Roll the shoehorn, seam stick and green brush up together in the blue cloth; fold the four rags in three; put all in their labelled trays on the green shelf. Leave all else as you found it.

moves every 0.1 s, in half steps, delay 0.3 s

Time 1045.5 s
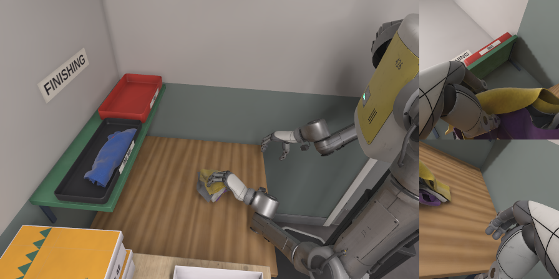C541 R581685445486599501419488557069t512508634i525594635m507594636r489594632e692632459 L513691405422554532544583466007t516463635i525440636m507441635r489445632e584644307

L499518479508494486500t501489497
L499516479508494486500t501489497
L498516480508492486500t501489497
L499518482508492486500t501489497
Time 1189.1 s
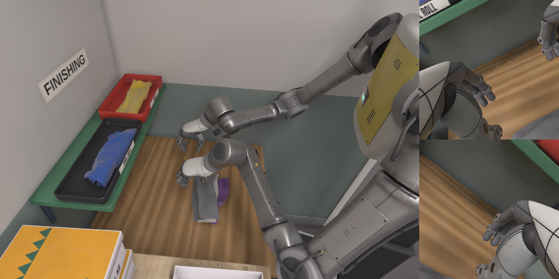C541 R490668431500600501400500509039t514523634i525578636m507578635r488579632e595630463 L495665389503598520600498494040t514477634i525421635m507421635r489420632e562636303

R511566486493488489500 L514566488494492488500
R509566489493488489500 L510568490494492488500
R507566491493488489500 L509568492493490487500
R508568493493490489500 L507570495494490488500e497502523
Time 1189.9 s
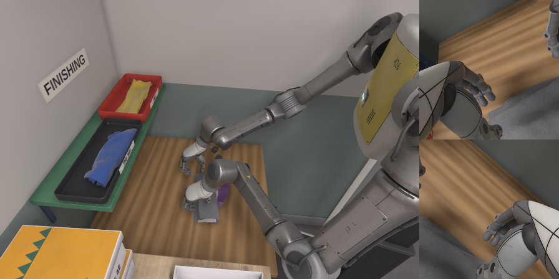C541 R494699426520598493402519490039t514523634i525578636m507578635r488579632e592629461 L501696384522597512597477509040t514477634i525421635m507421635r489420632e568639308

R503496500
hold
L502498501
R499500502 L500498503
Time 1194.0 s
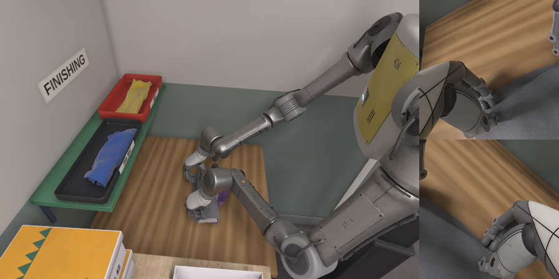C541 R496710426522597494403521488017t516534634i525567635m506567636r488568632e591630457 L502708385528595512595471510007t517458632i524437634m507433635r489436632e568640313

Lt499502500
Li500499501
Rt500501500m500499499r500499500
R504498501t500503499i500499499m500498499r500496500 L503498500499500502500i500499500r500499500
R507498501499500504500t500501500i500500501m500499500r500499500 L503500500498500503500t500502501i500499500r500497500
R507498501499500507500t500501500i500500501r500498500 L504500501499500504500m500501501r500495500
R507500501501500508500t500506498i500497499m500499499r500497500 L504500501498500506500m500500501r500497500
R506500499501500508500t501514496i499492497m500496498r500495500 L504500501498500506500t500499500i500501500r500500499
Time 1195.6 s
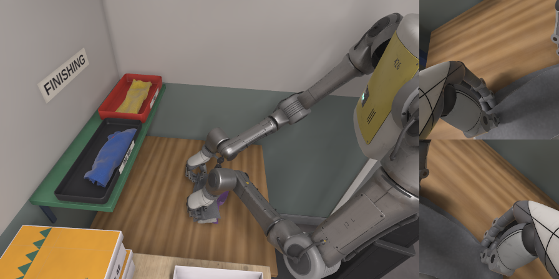C541 R497710426512599494401511488000t518546631i524561634m506564634r489561632e597633458 L503708385522597510597477511008t517460633i524437635m507436635r489438631e570641313

Rt500508498 Lt500490496i499506498
Rt500508498 L503498500t500491496r500501500
Rt500508497i500494498r500499500 Lt500491496
Rt500508497m500496498 Lt500491496
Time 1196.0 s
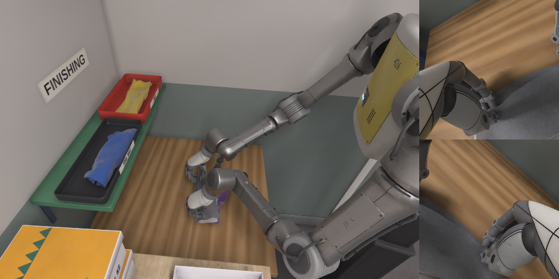C541 R497711426514599495402513488000t518546631i524561634m506563634r489560632e596632458 L503709385524597510596475511000t518455632i524440634m507439634r489441631e570641313

Rt500508497i499493498 Lt500490497
R502498501t500508497 Lt500490497
Rt500508497m500495499 Lt500490496
Rt500508497r500499500 Lt500490496i499507498m499503499r500501500
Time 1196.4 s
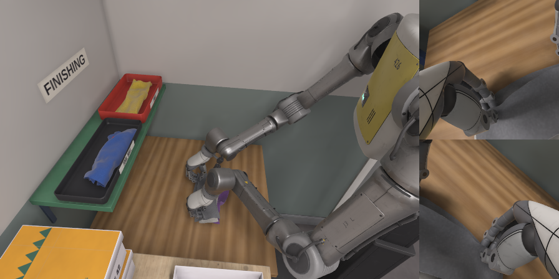C541 R497711426514599495402513488000t518546632i524561634m506563635r489559632e596632458 L503709385524597510596475511000t518454632i524439634m507439634r489441631e570641313

Rt500509497 Lt500490496
Rt500509497i499493498 Lt500490496
Rt500509497 Lt500490496m500503499
Rt500510497i499492498m500495498r500499500 Lt500490496
Rt500510496 Lt500490496
Rt500511496i499491497m500494498r500499500 Lt500490496
Rt501511496r500499500 Lt500490496
Rt501511496 Lt500489496
Rt501511496r500499500 Lt500489496
Rt501511496 L503498500t500489496r500501500
R503494500t501511496 L503494500t500489496
R503492500t501511496 L503492500t500489496i499508497
R504488501t501512496 L503488500t500489496
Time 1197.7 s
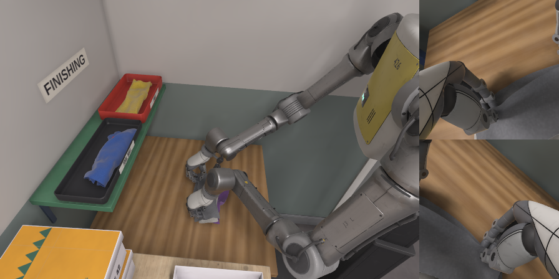C541 R497711426514599495402513488000t518546633i524561635m507562636r489556632e596632458 L503709385524597510596475511000t518454632i524439635m506440634r489442631e570641313

R506486499t501512495m499494497 L504486498t500489496
R506484499501500498500t501512495r500499500e496494512 L504486498t500489496m500504499e491496495
R506484499500500500500t501512495 L506484499t500489496
R507482501500502503500t501512496i499490497 L504482501502502507500t501489496
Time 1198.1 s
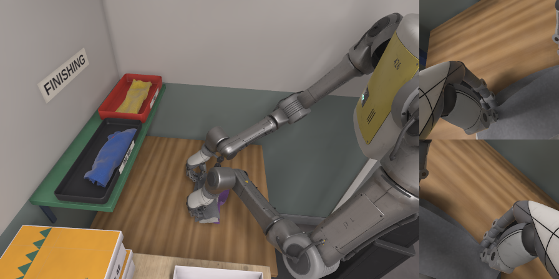C541 R498709426514599495402513488000t518546633i524561635m507562636r489556632e596633458 L503707385524597510596475511000t518454632i525439635m506440634r489443631e570641313

R510478500501504506500t501512496 L506480499504504511500t501489495r500501500
R514474501501504506500t501512496 L510478500503504512500t501489495
R514470501502504507500t501513495m500493498 L511476499503502512500t501489495
R515468504502506507500t501513495 L510474500504502514500t501489496
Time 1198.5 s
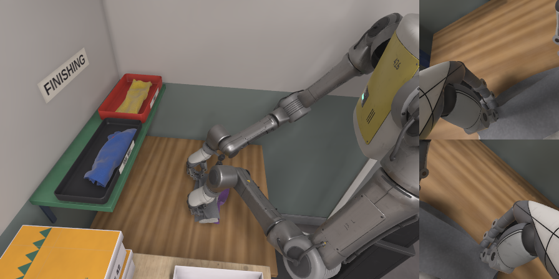C541 R498706426513599495401512488000t518546633i524560635m506562635r489555632e598632461 L503704385522597510597477511000t518454633i525439635m506440635r489443631e570641311

R516466502502504507500t501513494r500499500 L510472500504502514500t501489496
R518464504502504504500t501514494i498490496 L513470500504504514500t500489496
R518468504502504504500t501514494 L510474500503504512500t500489496
R509480502t501515495 L507486501t500489496
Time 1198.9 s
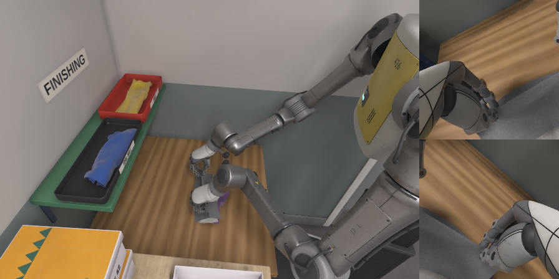C541 R501700426507600496401507493000t518545633i525560635m507561636r489555632e603635463 L505699385512598513599487508000t518454632i525440635m506441635r489444631e574641307

R504494501t501515495 Lt500489496
Rt501515495 Lt500489496
Rt501515494m500493497 Lt500489496
Rt501515494 Lt501489495i498509497
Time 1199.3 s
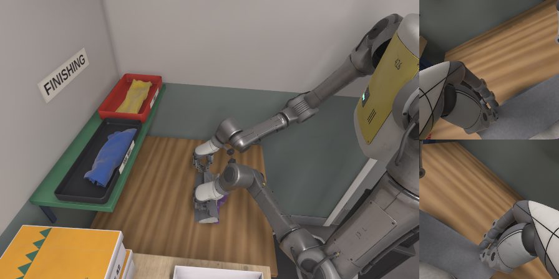C541 R503694427505600497400504495000t518545633i525559635m507560636r489554632e607636464 L506695385506599514600493506000t518453632i525439635m506441635r489444631e576642305

Rt501515494 Lt501489495
Rt501515494r500499500 Lt501489495
Rt501515494 Lt501489496
Rt501515494 L501498498t501489496
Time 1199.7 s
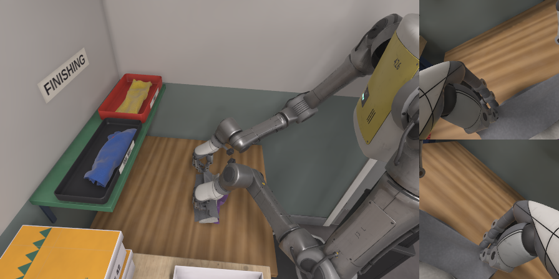C541 R503695427505600497400505494000t518545634i525559635m507560636r489554632e607636464 L506695385506599514600493506000t518453632i525439635m506441635r489444631e576642305

R503496500t501515494 L501494498t501489496
R504482501503504502500t501515494 L503482500503504502500t501489496
R506470502503510505500t501515494 L502470501505508507500t501489496
R507462501505512507500t501515494 L502464501507508508500t501489496e492492478
R507462501505510507500t501515494 L502464501507508508500t501489496m500504499
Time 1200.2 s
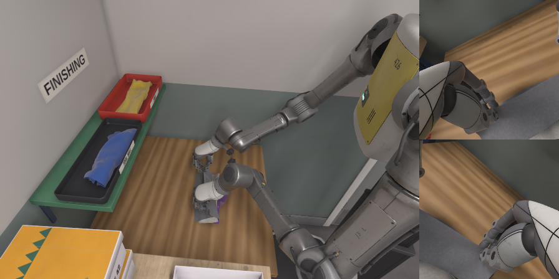C541 R503694427505600497400505494000t518545634i525559635m507560636r489553632e607636464 L506695385506599514600493506000t518454633i524440635m506441635r489444631e576642305

R506464502505510507500t501515494 L500464503507510508500t501489496
R503464505505510507500t501515494 L499464504505510507500t501488496r500501500
R503462505506512505500t501515494 L499462507505510507500t501488495m500504498
R503462505506512505500t501515494 L499462507508510506500t501488495i499510497
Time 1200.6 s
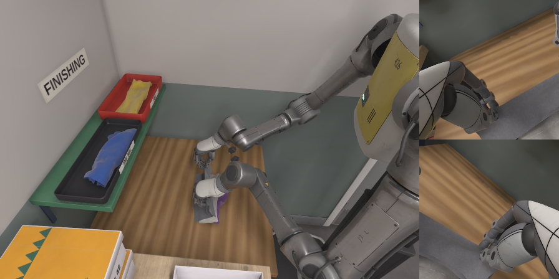C541 R504688427501600499400501502000t518545634i525559635m507560636r489553632e610637463 L506688386502598518600498500000t518453633i524439635m506441635r489444631e576640300

R502460507506510505500t501515494e496500502 L497460508508510506500t501488495
R503456510505508504500t501515494 L495456509506508505500t501488495
R500452513503510505500t501515494 L492452514506508505500t501488495
R498450516503510505500t501515494 L490450515506510505500t501488495r500501500e471486495
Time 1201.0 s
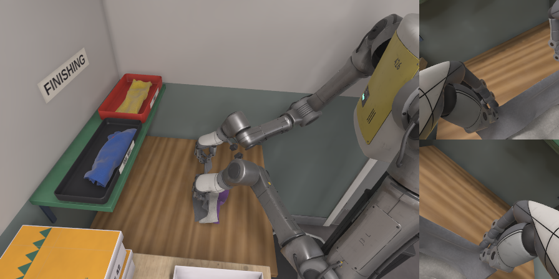C541 R504680428497600503401496510000t518545634i525559635m507560636r489553632e611638461 L505681387499598522600503492000t518453633i525439635m507441635r489445631e575639297

R498452516505510504500t501515494 L488450516503510505500t501487495e465484496
R498452516505510504500t501515494 L488450516503510505500t501487495
R497456513506510505500t501515494 L489456514506508505500t501487495
R499462512506510505500t501515494 L491462511506508505500t501487495
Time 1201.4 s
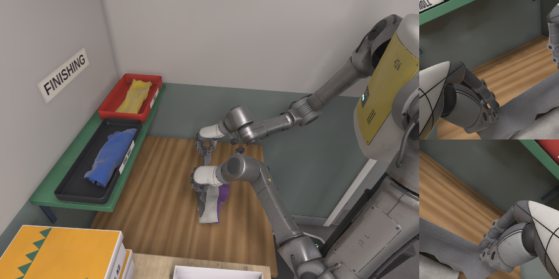C541 R504671431493600506402492517000t518545634i525559635m507560636r489553632e610638462 L503671390497596527599507486000t518454633i525440635m507441635r489445631e571638295

R501472508505510504500t501515494 L494472508506510505500t501487495
R501482506503508505500t501515494 L496482505505508504500t501487495
R500492503503506502500t501515494 L499490502503504502500t501487495
Rt501515494 Lt501487495
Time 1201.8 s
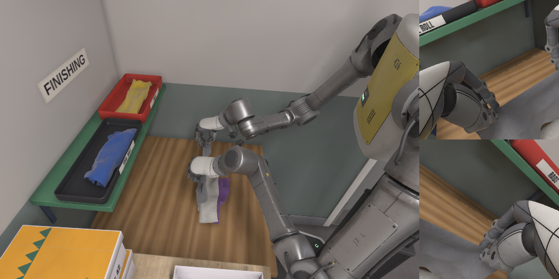C541 R503662434490599511403488523000t518545634i525559635m507560636r489553632e608637462 L500662393495595530597511480000t518453633i525440635m507441635r489446631e566635295

Rt501515494 Lt501487495
Rt501515494 Lt501487495
Rt501515494 Lt501487495
Rt501515494 Lt501487495i498510496m500505498
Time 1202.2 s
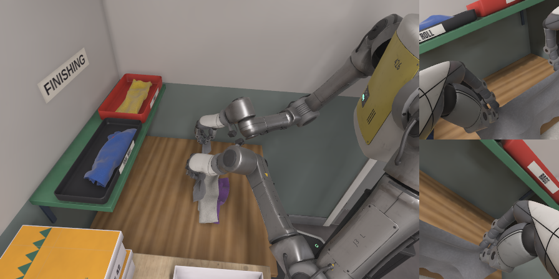C541 R503660435489599513405486527000t518545634i525559635m507560636r489553632e608637460 L499660394495594532596514477000t518453633i525440636m507441635r489446631e565634294

Rt501515494 Lt501487495
Rt501515494 Lt501487495
Rt501515494 Lt501487495
Rt501515494 Lt501487495
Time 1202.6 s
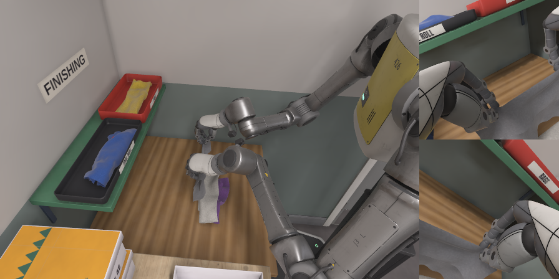C541 R503660435489599513405486527000t518545634i525559635m507560636r489553632e608637460 L499660394495594532596514477000t518453633i525440636m507441635r489446631e565634294

Rt501515494 Lt501487495
Rt501515494 Lt501487495
Rt501515494 Lt501487495
Rt501515494 Lt501487495
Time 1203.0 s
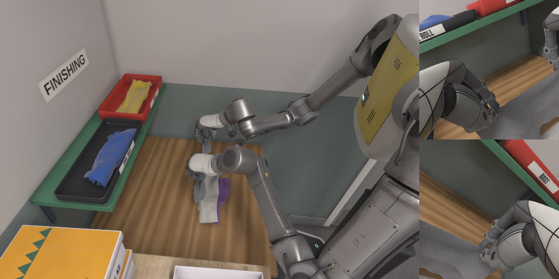C541 R503660435489599513405486527000t518545634i525559635m507560636r489553632e608637460 L499660394495594532596514477000t518453633i525440635m507441635r489446631e565634294

Rt501515494 Lt501487495
Rt501515494 Lt501487495
Rt501515494 Lt501487495
Rt501515494 Lt501487495
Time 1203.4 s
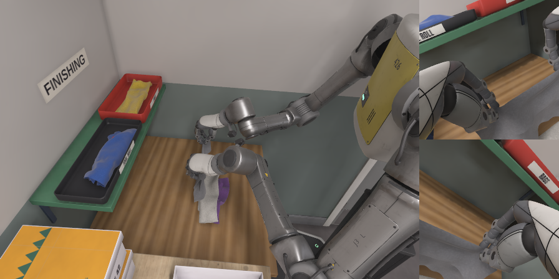C541 R503660435489599513405486527000t518545634i525559635m507560636r489553632e608637460 L499660394495594532596514477000t518453633i525440636m507441635r489446631e565634294

Rt501515494 Lt501487495
Rt501515494 Lt501487495
Rt501515494 Lt501487495
Rt501515494 Lt501487495
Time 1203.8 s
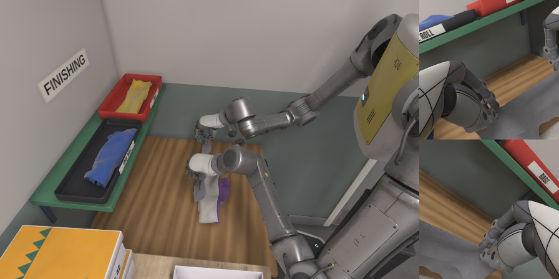C541 R503660435489599513405486527000t518545634i525559635m507560636r489553632e608637460 L499660394495594532596514477000t518453633i525440636m507441635r489446631e565634294

R501482506500502503500t501515494 L500482503500502503500t501487495
R497446510501504508500t501515494 L495446509502504507500t501487495
R490418515503506512500t501515494e474486510 L489416514504506511500t501487495e458480502
R486408517503508512500t501515494e466482511 L488406516503508512500t501487495
R484410518504508511500t501515494 L485408516503508512500t501487495
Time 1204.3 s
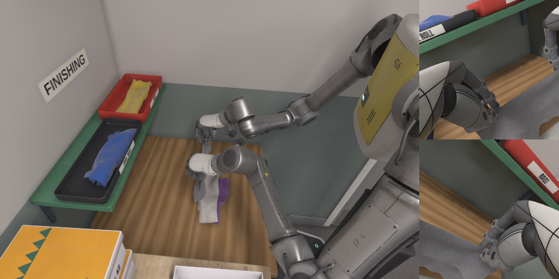C541 R503659435489599513405486528000t518545634i525559635m507560636r489553632e608637460 L499659394494594533596514476000t518453633i525440636m507441635r489446631e565634294

R482412516504508511500t501515494 L482410516503508512500t501487495
R481414518503508512500t501515494 L479412517503508512500t501487495
R481414518503508512500t501515494e457472512 L479412517503508512500t501487495
R480418520503508512500t501515494e453464524 L478416518503508512500t501487495m499505498
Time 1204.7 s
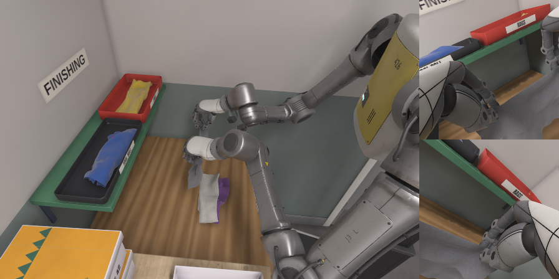C541 R499641438481597515408477532000t518545634i525559635m507560636r489553632e602634462 L496641397488593535593523472000t518453633i525440636m507441635r489446631e556630294

R478418521503508512500t501515494e453464521 L477418520503508512500t501487495
R475418521504506511500t501515494 L474418520503506512500t501487495
R474418520503504510500t501515494 L472416519503506510500t501487495
R470416519503504510500t501515494 L471412518503504510500t501487495e444454522
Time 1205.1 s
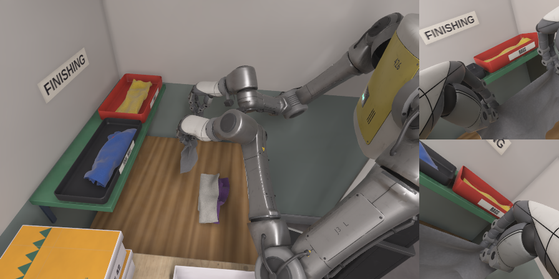C541 R494623442474595518412468537000t518545634i525559635m507560636r489553632e593629464 L491623401482591538589531467000t518453633i525440636m507441635r489446631e546624298

R467410520503504510500t501515494 L467408520503504510500t501487495e441448523
R463410521503504510500t501515494 L464410520503504510500t501487495e445446525
R461414523503504510500t501515494m499493497 L458412521501504508500t501487495
R460418525503504510500t501515494 L457416522503504510500t501487495
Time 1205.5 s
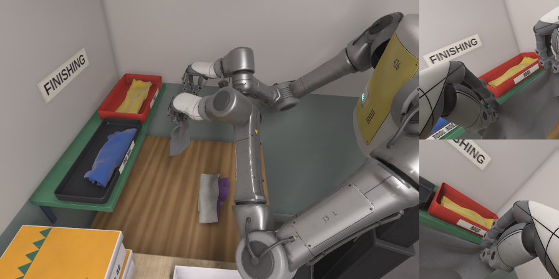C541 R488606446467592521416462539000t518545634i525559635m507560636r489553632e584622466 L484606405477589540585539464000t518453633i526439636m506441635r489446631e535617302

R457426525503504510500t501515495 L457424522503504510500t501487495
R457438525503504510500t501515495e464452510 L457438522503504510500t501487495
R459454526503504510500t501515494e473458512 L456454524504504508500t501487495
R458468528t501515494i498490497 L455468525502502507500t501487495
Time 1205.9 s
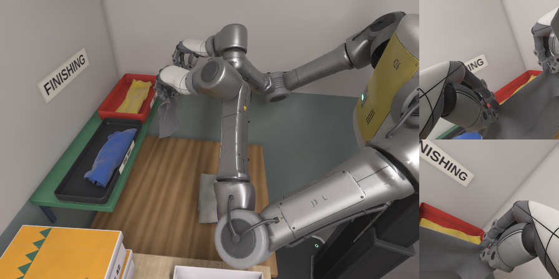C541 R479588451462590523420456541000t518545634i525559635m507560636r489553632e573612466 L475588410472587542581544462000t518453633i526439636m506441635r489446631e525606307

R455480531501502506500t501515494 L452478528t501487495
R453488534t501515494 L451486530t501487495
R450490537500498503500t501516494i499490496r500499500 L450490532500498503500t501487495
R450492537t501516494m500493497 L450492534t501487495
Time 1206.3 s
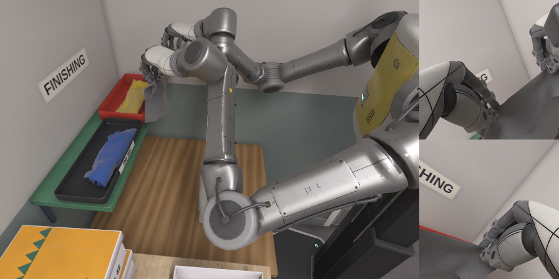C541 R469578456459587526423451542000t518545634i525559635m507560636r489553632e567603468 L465578415469584544578549461000t518453633i526439636m506441635r489446631e519598312

R449492539t501516494 L449494536502498501500t501487495
R449496539t501516494 L447494535t501487495
R450496537500498503500t501516493e484466510 L449494536502498501500t501487495e486474540
R452496536t501516493 L451496533t501487495
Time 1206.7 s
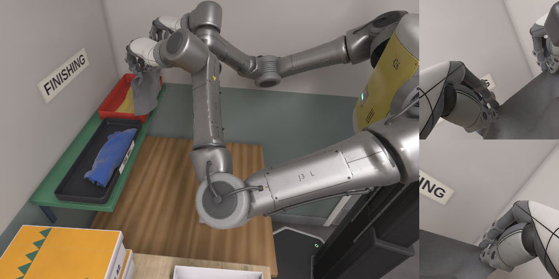C541 R458576463458587526424451542000t518545634i525558636m507560636r489552632e563597469 L454576422468584543578550461000t518453633i526439636m506441635r489446631e516594319

R456496534t501516494 L454496530500498503500t501487495
R458498531499498502500t502516494 L455498528500498500500t501487495
R458504528499496502500t502516494 L456502527500496497500t501487495
R456508529499494504500t502516494 L456508527498494496500t501487495
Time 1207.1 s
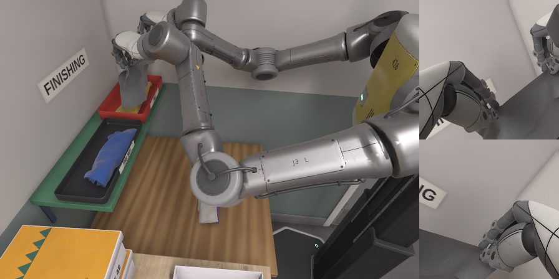C541 R448575469457587525424450541000t518545634i525558635m507560636r489552632e559590470 L444575429467584543578550462000t518453633i526439636m506441635r489446631e513588328

R455514528499492504500t502516494 L453512527498492496500t501487495
R455516528499492504500t502516494 L455514528498494496500t501487495
R456518527500492503500t502516494 L457516525497494495500t501487495
R461518523500494503500t502516494 L461516523497494495500t501487495
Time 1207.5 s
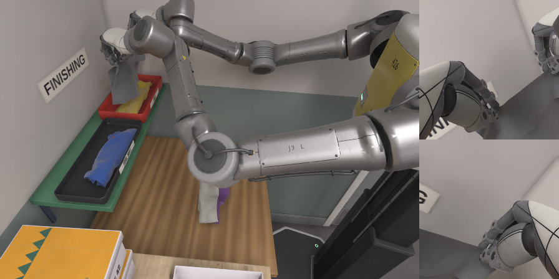C541 R436575476456587523423450540000t518545634i525558635m507560636r489552632e556584469 L433575435468585542580548463000t518453633i526439636m506441635r489446631e511583336

R468516521499494504500t502516494 L467514520498494496500t501487495
R476514517499494504500t502516494 L473512515498492496500t501487495
R484510510498494503500t502516494 L484510510497492495500t501487495
R493506505499494502500t502516494 L492506507498494496500t501487495
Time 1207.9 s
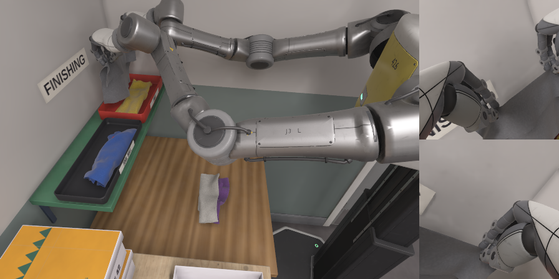C541 R426579482454586521421450536000t518545634i525558635m507560636r489552632e553578467 L423578441470587538583543465000t518453633i526439636m506441635r489446631e511577347

R502502501t502516494 Lt501487495
Rt502516494 Lt501487495
Rt502516494 L504498495t501487495
R505500497t502516494 L504500495498500499500t501487495
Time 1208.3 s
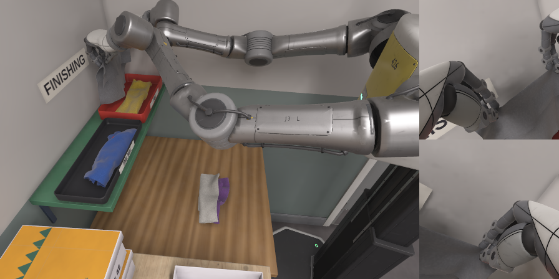C541 R421581484452586518421449533000t518545634i525558635m507560636r489552632e552574466 L418581444472589536586540469000t518453633i526439636m506441635r489446631e512573354

R504504498500500497500t502516494 L502504497500500497500t501487495
R504510498499500494500t502516494 L504508498499500494500t501487495
R507514498499500494500t502516494 L506516499501500493500t501487495
R510518497499500494500t502516494 L508518499501500493500t501487495
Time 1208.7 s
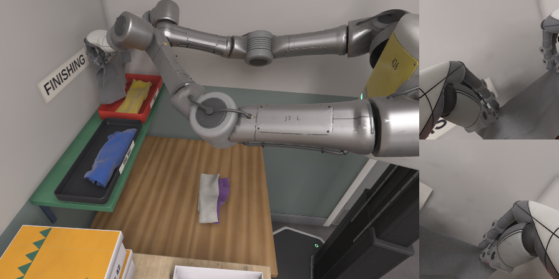C541 R421581485452586518421449533000t518545634i525558635m507560636r489552632e552575466 L418581444472589536586540469000t518453633i526439636m506441635r489446631e512572354

R511520499499500494500t502516494 L510520497499500494500t501487495
R511518499499500492500t502516494 L512518497498500493500t501487495
R512516497499500489500t502516494 L512518497499500489500t501487495
R515514497500500487500t502516494 L515516497498500486500t501487495
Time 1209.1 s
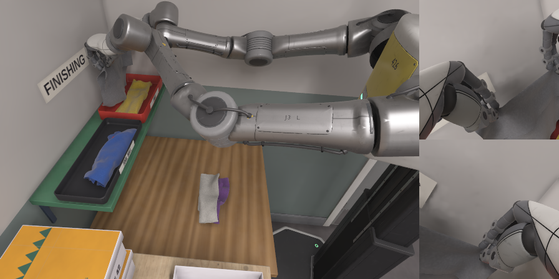C541 R422585484455588517419452533000t518545634i525558635m507560636r489552632e552575465 L419584444476590535588535469000t518453633i526439636m506441635r489446631e512573355

R518516496500500484500t502516494 L518514496498500486500t501487495
R521516496500500484500t502516494 L520516498498500486500t501487495
R524514496498500486500t502516494 L522516497498500486500t501487495e501490508
R525514497498500486500t502516494 L522516497498500486500t501487495e501490508
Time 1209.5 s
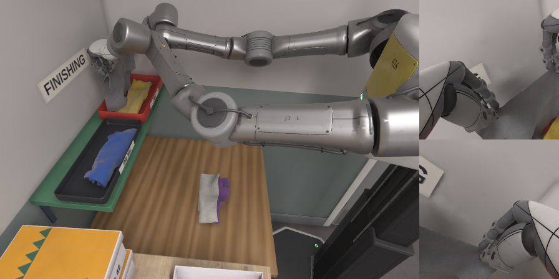C541 R424589484462591517415458534000t518545634i525558635m507560636r489552632e551574465 L421589443483592534591528469000t518453633i526439636m506441635r489446631e512573355

R522516497498500486500t502516494 L521514496498500486500t501487495e501490511
R521516496498500486500t502516494 L521516496500500487500t501487495
R518514496498500486500t502516494 L520516498500500490500t501487495
R518514496500500487500t502516494 L518516496t501487495
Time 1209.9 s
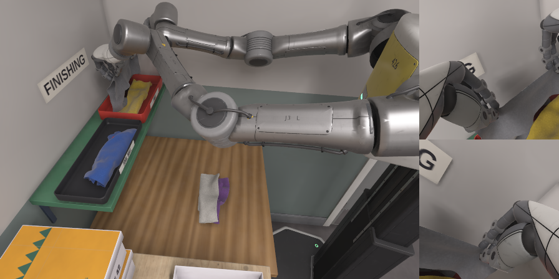C541 R428593484472595516412468534000t518545634i525558635m507560636r489552632e551574465 L425593443492594533593519469000t518453633i526439636m506441635r489446631e512573355

R520514498500500487500t502516494 L520516498500502497500t501487495
R521516496499500489500t501516494 L519516495498502496500t501487495
R520514498499500489500t501516494 L521514496499500494500t501487495
R518516496499498489500t501516494 L520514498t501487495
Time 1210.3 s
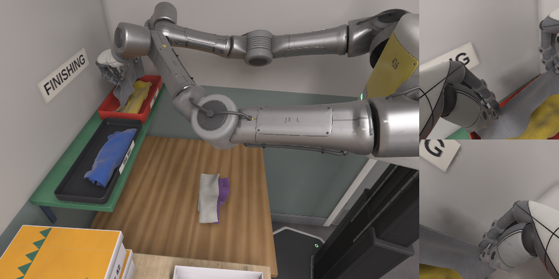C541 R431597484481597515409477534000t518545634i525558635m507560636r489552632e551574464 L428596443499594533594512469000t518453633i526439636m506441635r489446631e513575355

R518514496499500489500t501516494 L518516496501500496500t501487495
R518514496499500489500t501516494e491480493 L518516496t501487495
R518514496500500487500t501516494e494476495 L518516496498500496500t501487495
R517510498500500490500t501516494 L515512497498500496500t501487495
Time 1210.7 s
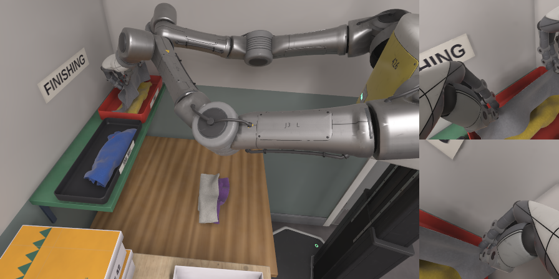C541 R434600483488598514407484534000t518545634i525558635m507560636r489552632e551574464 L431600443501594533594510468000t518453633i526439636m506441635r489446631e513578353

Rt501516494 Lt501487495
R508500499498500499500t501516494 Lt501487495
Rt501516494 Lt501487495
Rt501516494 L504498498t501487495
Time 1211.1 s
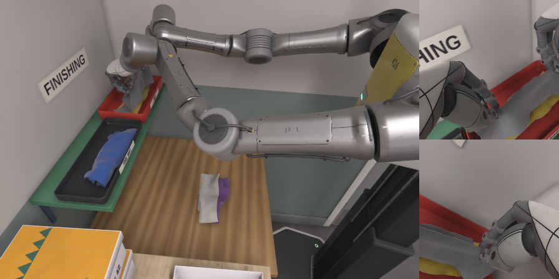C541 R437604483497599514406492534000t518545634i525558635m507560636r489552632e551572465 L435604442504594532595507468000t518453633i526439636m506441635r489446631e514581352

Rt501516494 Lt501487495
Rt501516494 Lt501487495
R507498495t501516494 Lt501487495
R509498495t501516494 L507498498t501487495
R508498496t501516494 Lt501487495
Rt501516494 L504496498t501487495
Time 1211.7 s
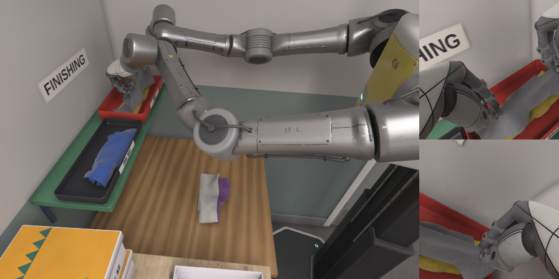C541 R438604483497599513406493534000t518545634i525558635m507560636r489552632e551572465 L435604442505594532595506468000t518453633i526439636m506441635r489446631e514581352

Rt501516494 Lt501487495
Rt501516494 Lt501487495
Rt501516494 Lt501487495
Rt501516494 L504498498t501487495
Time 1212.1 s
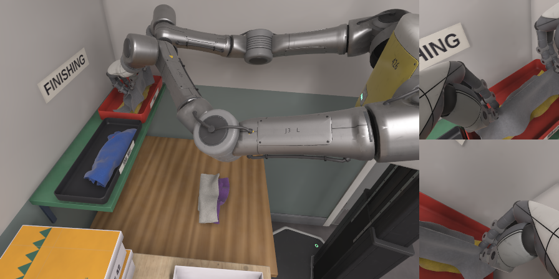C541 R438604483497599513406493534000t518545634i526558635m507560636r489552632e551573465 L435604442505594532595506468000t518453633i526439636m506441635r489446631e514581352

Rt501516494 Lt501487495
Rt501516494 Lt501487495
Rt501516494 Lt501487495
Rt501516494 Lt501487495
R501502498t501516494 L501504498502500501500t501487495
R498508499500500503500t501516494 L498508499500500503500t501487495
R498510499t501516494 L496510499500500503500t501487495
R500510500500500503500t501516494 L496508499500500503500t501487495
R498508499t501516494 L497510500500500503500t501487495
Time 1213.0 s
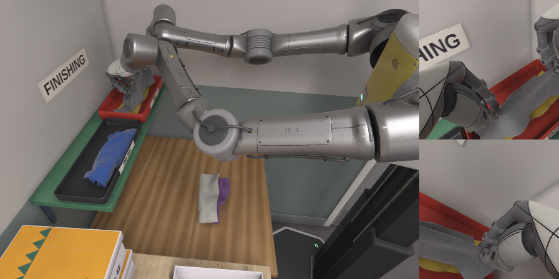C541 R438605483497599513406493534000t518545634i526558635m507560636r489552632e551572465 L435604442504594533595507468000t518453633i526439636m506441635r489446631e514582352

R501510498500500503500t501516494 L498510499500500503500t501487495
R501508498t501516494 L498510499500500503500t501487495
R502510497500500503500t501516494 L500510497500500503500t501487495
R502510497500500503500t501516494 L500510497t501487495
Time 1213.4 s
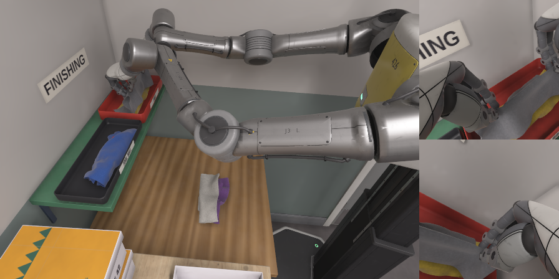C541 R436607483496599513406491534000t518545634i526558635m507560636r489552632e550572463 L433607442503594533594508468000t518453633i526439636m506441635r489446631e514582352

R504512498500500503500t501516494 L500512497t501487495
R503512500500500503500t501516494 L498512499t501487495
R504514498500500503500t501516494 L500512500t501487495
R502512497500500503500t501516494 L501512498t501487495
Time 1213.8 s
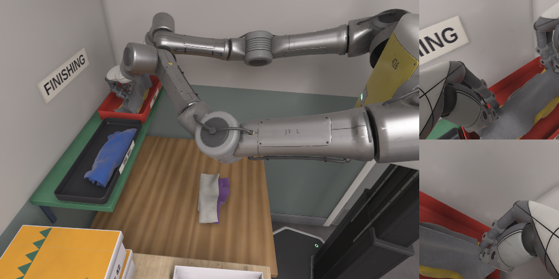C541 R435610483494599514407490534000t518545634i526558635m507560636r489552632e550573462 L432609442501594533594510468000t518453633i526439636m506441635r489446631e515583352

R504510498500500503500t501516494 L501510498t501487495
R504506498500500503500t501516494 L501506498t501487495
R507504498500500503500t501516494 L503504500t501487495
R507500498t501516494 L504502498t501487495
